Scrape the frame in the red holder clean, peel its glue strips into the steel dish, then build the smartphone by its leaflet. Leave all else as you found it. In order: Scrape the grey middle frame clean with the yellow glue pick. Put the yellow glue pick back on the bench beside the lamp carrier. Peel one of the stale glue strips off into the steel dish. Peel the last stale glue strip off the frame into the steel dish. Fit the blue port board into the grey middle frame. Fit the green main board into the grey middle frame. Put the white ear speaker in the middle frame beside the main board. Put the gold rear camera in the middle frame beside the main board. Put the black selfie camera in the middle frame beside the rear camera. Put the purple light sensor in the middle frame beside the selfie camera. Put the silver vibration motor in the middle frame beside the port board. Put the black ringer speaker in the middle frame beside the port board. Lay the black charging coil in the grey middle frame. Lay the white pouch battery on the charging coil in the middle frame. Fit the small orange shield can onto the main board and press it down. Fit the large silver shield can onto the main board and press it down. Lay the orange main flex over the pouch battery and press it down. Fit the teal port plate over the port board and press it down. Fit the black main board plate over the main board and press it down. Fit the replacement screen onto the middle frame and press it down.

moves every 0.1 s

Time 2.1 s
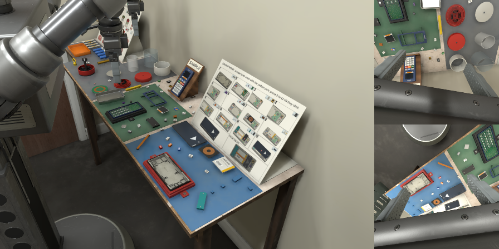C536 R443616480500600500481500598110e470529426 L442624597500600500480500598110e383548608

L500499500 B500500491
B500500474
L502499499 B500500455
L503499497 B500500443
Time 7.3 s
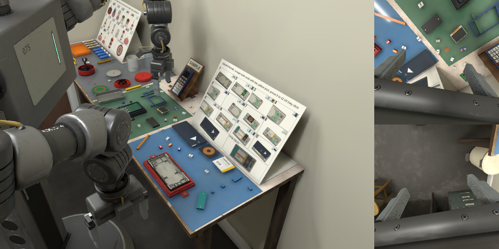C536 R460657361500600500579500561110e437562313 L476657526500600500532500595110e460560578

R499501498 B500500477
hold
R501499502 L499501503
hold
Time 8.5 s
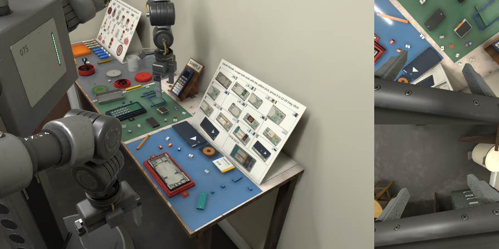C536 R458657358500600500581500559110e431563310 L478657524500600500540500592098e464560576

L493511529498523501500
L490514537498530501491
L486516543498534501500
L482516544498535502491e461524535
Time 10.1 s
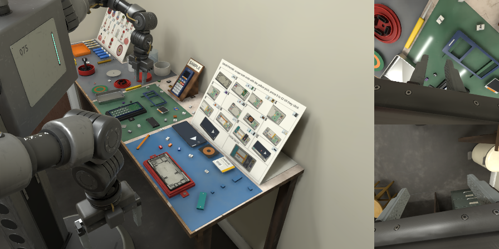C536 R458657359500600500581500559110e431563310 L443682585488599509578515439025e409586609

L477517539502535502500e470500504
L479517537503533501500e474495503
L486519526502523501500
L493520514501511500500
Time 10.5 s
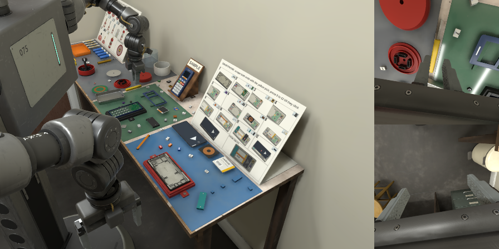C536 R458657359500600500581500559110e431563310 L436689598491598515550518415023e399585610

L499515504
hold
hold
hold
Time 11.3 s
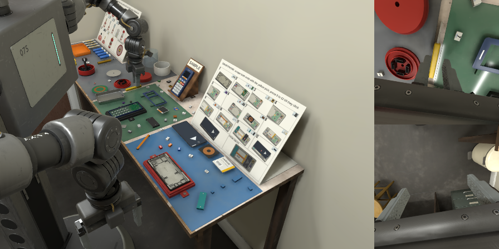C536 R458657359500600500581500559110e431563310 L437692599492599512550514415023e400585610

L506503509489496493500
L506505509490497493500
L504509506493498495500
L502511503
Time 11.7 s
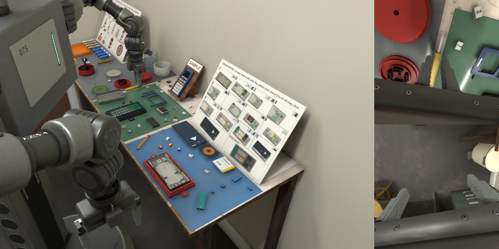C536 R458657359500600500581500559110e431563310 L438695602499600500554500416018e394585610

L501512501
L500512500
hold
L499503500
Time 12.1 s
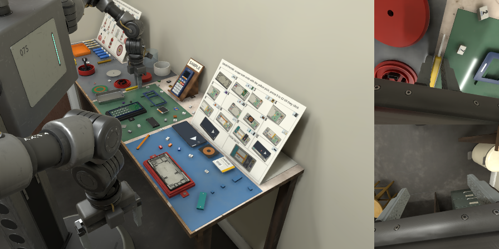C536 R458657359500600500581500559110e431563310 L439699602500600500554500416018e396585610

hold
L500500499500500500482
hold
hold
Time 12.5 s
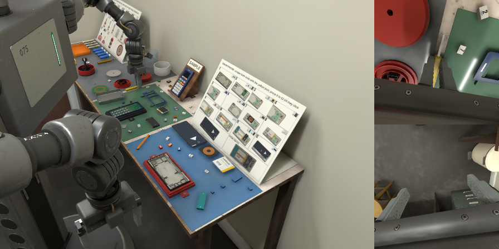C536 R458657359500600500581500559110e431563310 L439699602500600500554500416011e396585610

hold
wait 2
L500487500
L501473499
L504462492
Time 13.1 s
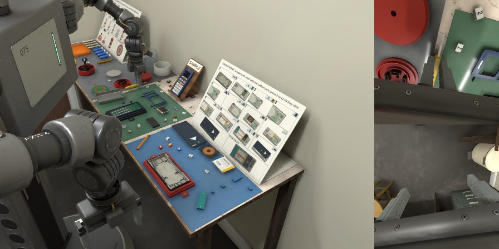C536 R458657359500600500581500559110e431563310 L439694602500600500554500416011e393584610

L508461481
L516472466
L524487454
L530498448
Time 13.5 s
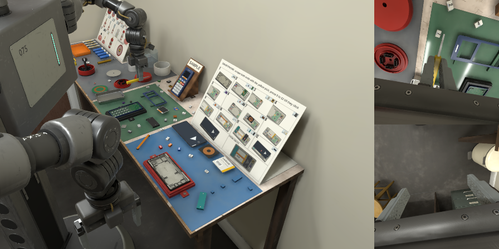C536 R457657359500600500581500559110e431563310 L444683590500600500554500416011e396584610

L533500447
L534499450
L536499451
L537499452
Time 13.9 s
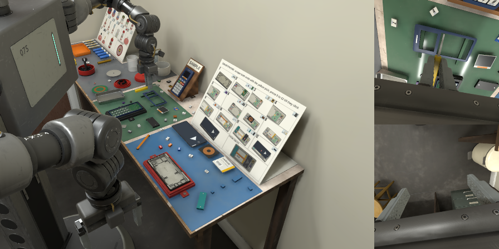C536 R458657359500600500581500559110e431563310 L457683571500600500554500416011e418586607

L536499450e564501478
L532499448e562501473
L528499446e560501469
L523499443
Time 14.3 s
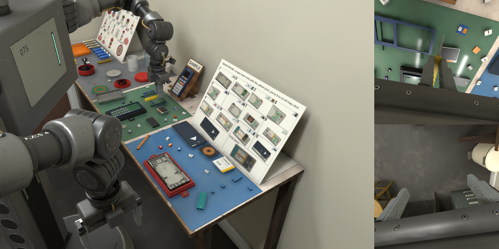C536 R458657359500600500581500559110e431562310 L469683553500600500554500416011e442587597

L521499443
L518499441
L514499440
L508499440e545503452
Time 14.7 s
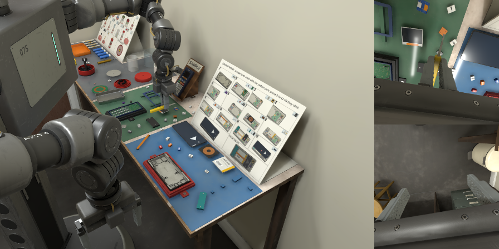C536 R458657359500600500581500559110e431563310 L477683528500600500554500416011e462589581

L503499439e544496446
L500499439e541493443
L499499439e536496441
L499499439
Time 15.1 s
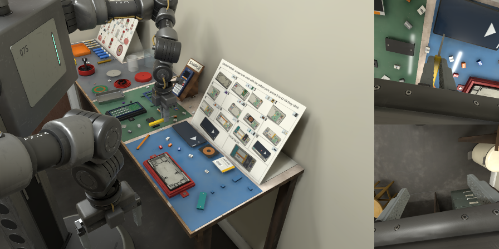C536 R458657359500600500581500559110e431563310 L478682505500600500554500416011e478588559

L500499438e527497436
L500499439e523491433
L501499439e518492435
L505499439
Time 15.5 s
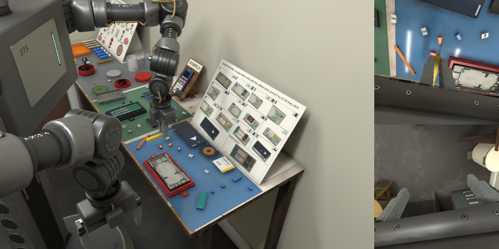C536 R458657359500600500581500559110e431563310 L478682481500600500554500416011e487586534

L510499441
L514499442
L515499445
L513499455
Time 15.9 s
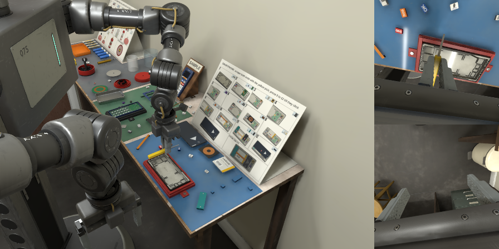C536 R458657359500600500581500559110e431563310 L481682461499600500554501416011e489587512

L510499467
L505500483
hold
hold
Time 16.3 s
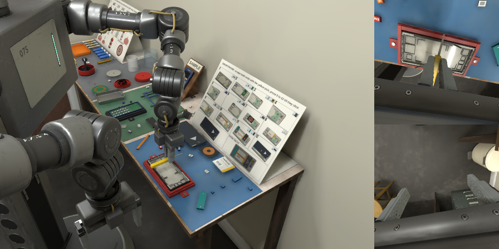C536 R458657358500600500581500559110e431563310 L485682449500600500554500416011e488587504

hold
hold
hold
L498500491497500505500
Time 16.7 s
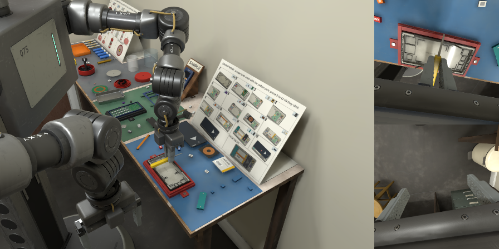C536 R458657359500600500581500559110e431563310 L485682449500600500554500416011e488587504

L496500482493500510500
L494500474490500515500
L493499471489500517500e499510498
L492499469488500518500
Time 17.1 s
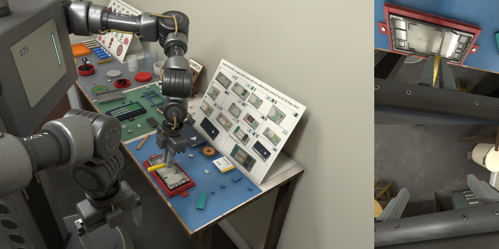C536 R458657359500600500581500559110e431563310 L482682441482598489554501416011e488591504

L493498469488499517500
L493499470488499517500
L493498470488500518500
L493498470488500518500
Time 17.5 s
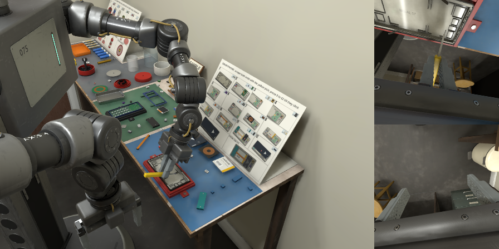C536 R458657359500600500581500559110e431563310 L480681429460588475554500416011e487597501

L493500472489500517500
L495507480492499512500
L498513489
L500513497498500502500
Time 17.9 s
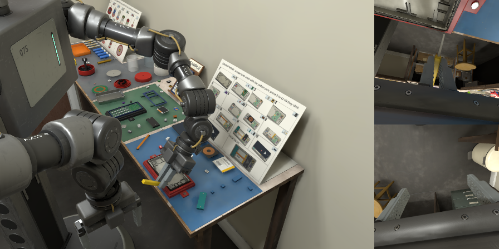C536 R458657358500600500581500559110e431563310 L478684421446577465555500416011e484603494

L501509500
L501504501
hold
hold
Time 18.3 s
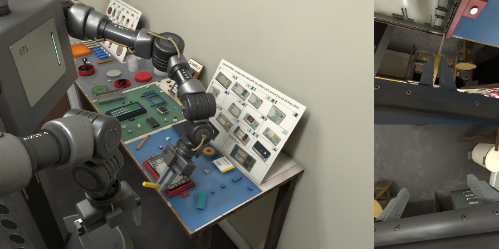C536 R458657359500600500581500559110e431563310 L478685421446576465554500416011e484604493

hold
L501502501
L502503501
L507503505
L513503509
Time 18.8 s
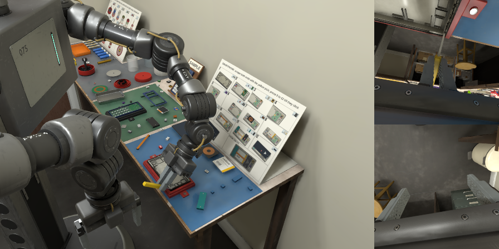C536 R457657359500600500581500559110e431563310 L478685421445576465554500416011e484604493

L518503512
L519503513
L519503513
L519503514
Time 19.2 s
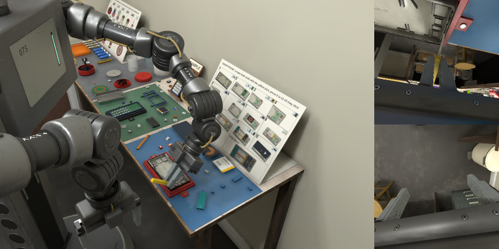C536 R457657359500600500581500559110e431563310 L484685425445576465554500416011e484603492

L519503514
L518503513
L514503510
L510502507
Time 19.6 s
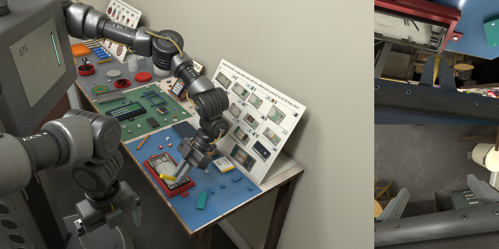C536 R458657359500600500581500559110e431563310 L491685429446576465554500416011e484602491

L506499504
L501497501
L487495493
L473495484
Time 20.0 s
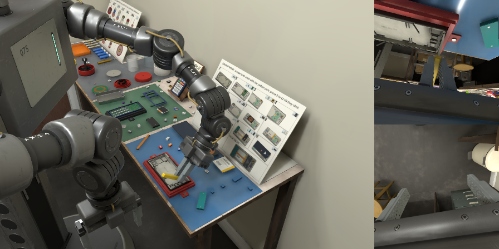C536 R458657359500600500581500559110e431563310 L491685429446576465554500416011e484601492

L464497477
L464499477
L475501484
L490503493
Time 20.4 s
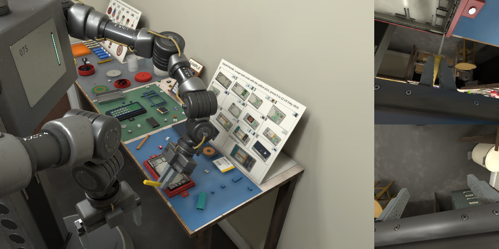C536 R458657359500600500581500559110e431563310 L478684421446577465554500416011e484604494

L500505500
L503506502
L508504505
L513503509
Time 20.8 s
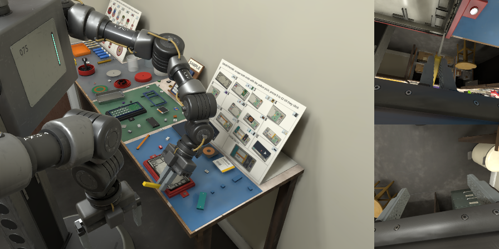C536 R458657359500600500581500559110e431563310 L478685421445576465554500416011e484605493

L518503512
L519503513
L519503513
L518503513
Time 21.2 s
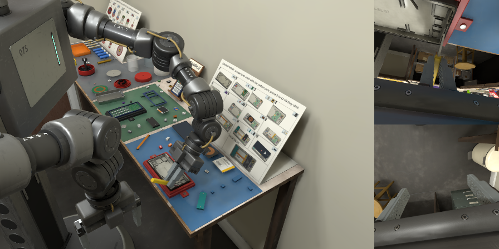C536 R458657359500600500581500559110e431563310 L485685425445576465554500416011e484603492

L518503513
L518503512
L515503510
L510502507
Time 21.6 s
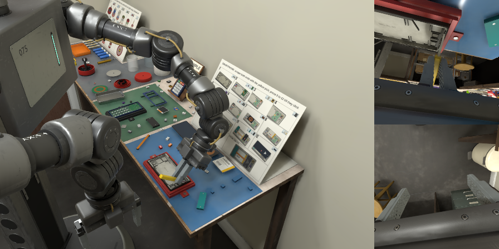C536 R458657358500600500581500559110e431563310 L490685429446576465554500416011e484602490

L506499505
L501496501
L488495492
L473495482
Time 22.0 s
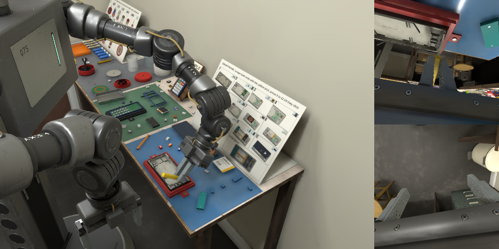C536 R458657359500600500581500559110e431563310 L491684429446576465554500416011e484601491

L463497477
L464499477
L476501485
L490503493
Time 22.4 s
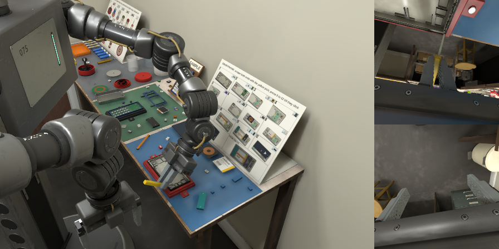C536 R458657359500600500581500559110e431563310 L478684421446577465554500416011e484605494

L500505500
L502506501
hold
hold
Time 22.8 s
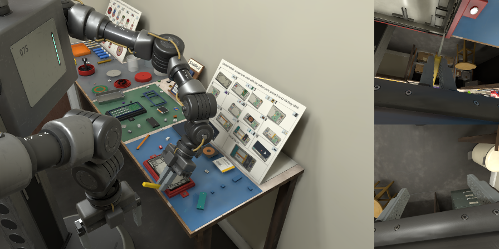C536 R458657359500600500581500559110e431563310 L478685421446576465554500416011e483605493

L501502501
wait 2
L500503501
L501503502
L507503505
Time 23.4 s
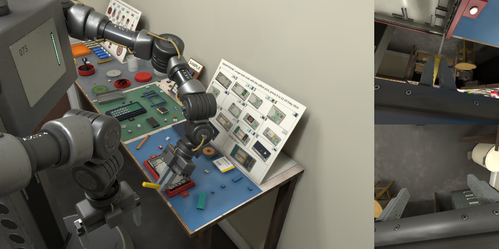C536 R458657359500600500581500559110e431563310 L478685421446576465554500416011e483605493

L513503509
L518503512
L519503513
L519503514
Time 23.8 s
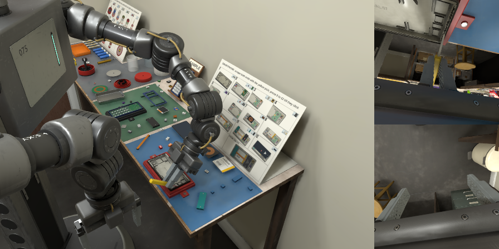C536 R458657359500600500581500559110e431563310 L484685424445576465554500416011e484604492

L519503514
L519503513
L518503512
L514503510
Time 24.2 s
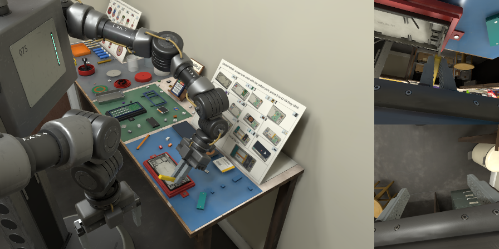C536 R458657358500600500581500559110e431563310 L490685428445576465554500416011e483603491

L510503507
L506499505
L501496502
L488495493
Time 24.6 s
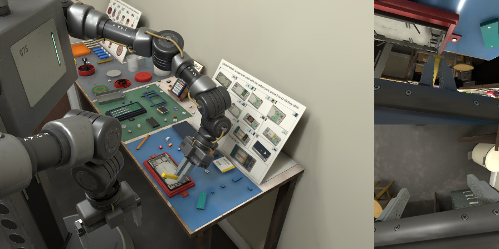C536 R458657359500600500581500559110e431563310 L491685430446576465554500416011e484602490

L474495483500500501500
L463497476
L464499477e499508507
L476501485e499504505
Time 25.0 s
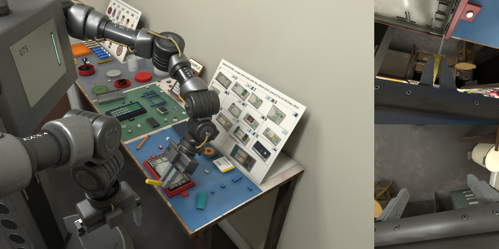C536 R458657359500600500581500559110e431563310 L480684422445576465554501416011e484604493

L490503493
L500505500
L503507502
L508505505
